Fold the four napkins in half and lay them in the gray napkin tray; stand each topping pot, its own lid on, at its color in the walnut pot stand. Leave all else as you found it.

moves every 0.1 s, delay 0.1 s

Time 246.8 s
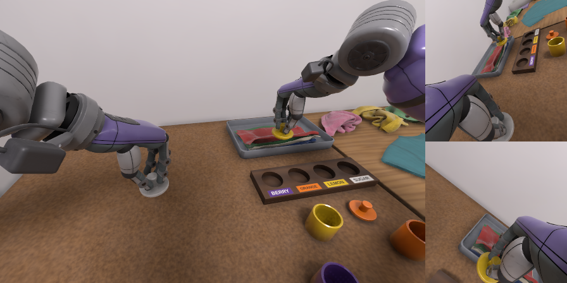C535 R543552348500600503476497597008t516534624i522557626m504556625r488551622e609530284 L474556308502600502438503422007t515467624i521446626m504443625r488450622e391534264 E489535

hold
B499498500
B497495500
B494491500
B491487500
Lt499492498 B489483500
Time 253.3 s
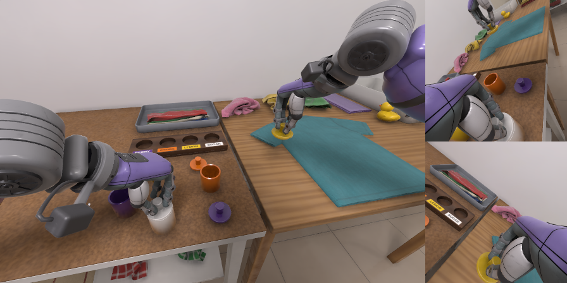C535 R543552348500600503476497597008t516534624i522557626m505556626r488551622e609530284 L474571306502600502438503422012t515470625i521444626m504441626r488449622e390542260 E489535

Lt500512500i500484500m500487500r500478501
Lt500515500i500481500m500485500r500477500
Lt500517500i500482500m500484500
Lt500517500i500483500m500483500r500486500
Lt500510499r500487500
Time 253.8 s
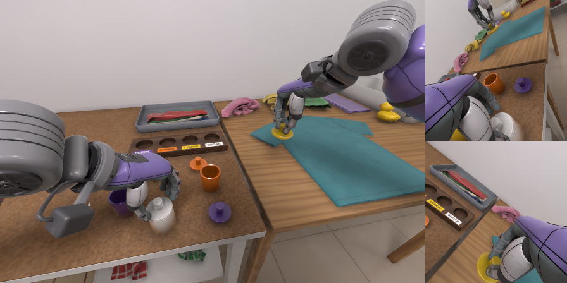C535 R543552348500600503476497597008t516534624i522557626m505556626r488551622e609530284 L474571306502600502438503422049t515486625i521422626m503423626r488423622e390542260 E489535

hold
hold
hold
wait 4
L500502500
L500503500
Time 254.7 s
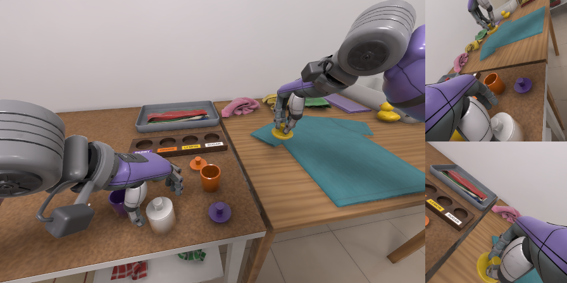C535 R543552348500600503476497597008t516534624i522557626m505556626r488551622e609530284 L474571306502600502438503422070t515496624i521411626m503411626r488411622e390542260 E489535

L500506499
L501508499
L501509500
L500510500499500501500
L500511500
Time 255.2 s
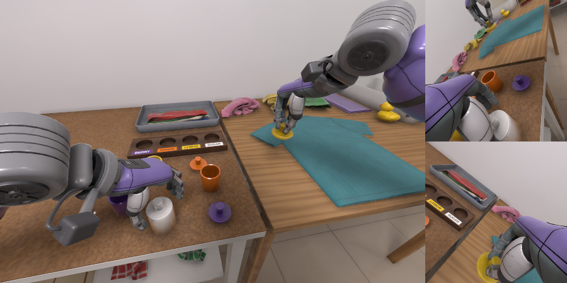C535 R543552348500600503476497597008t516534624i522557626m505556626r488551622e609530284 L474574306502600502438503422070t515496624i521411626m503411626r488411622e390544260 E489535

L500511500500500500500
L500508500
L500506500
hold
L500501500
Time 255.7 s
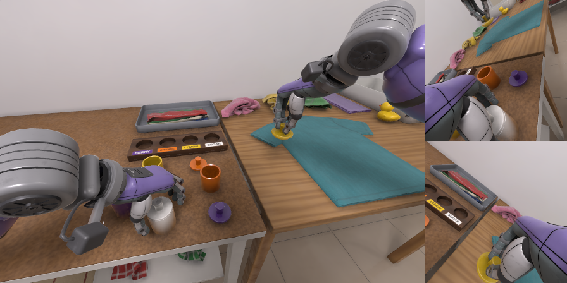C535 R543552348500600503476497597008t516534624i522557626m505556626r488551622e609530284 L474579306501600501438502422070t515496624i521411626m503411626r488411622e390546259 E489535

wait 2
Lt500493500i500503499m501505499r500504500
hold
Lt500493501i500504500m500505500r500504500
Lt500495500i500506500m500505500r500504500
Lt500496500m500505500r500505500
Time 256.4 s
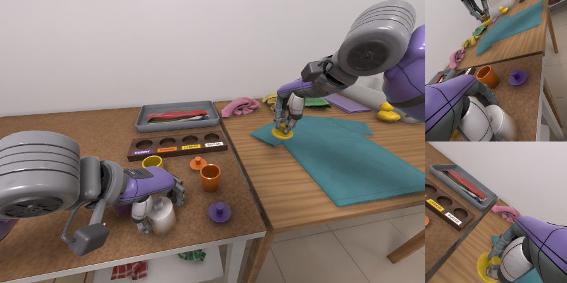C535 R543552348500600503476497597008t516534624i522557626m505556626r488551622e609530284 L474579306501600501438502422059t515490624i521415625m504416625r488414622e390547259 E489535

Lt500496500i500505500m500505500r500505500
Lt500501500i500505500m500505500r500505500
Li500505500m500505500r500505500
Li500505500m500501500r500505500
Li500505500m500499500r500505500
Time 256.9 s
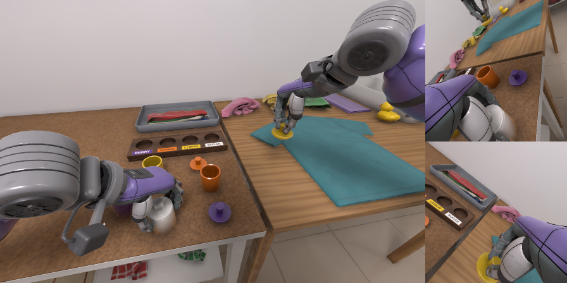C535 R543552348500600503476497597008t516534624i522557626m505556626r488551622e609530284 L474579306501600501438502422049t515487624i521423625m504423625r488422622e390546259 E489535

Li500505500r500506500
Lt500497500i500501500m500501500
Lt501490499i500503499m500503499
Lt501485499i500505499m500505499
Lt501485498i500507498
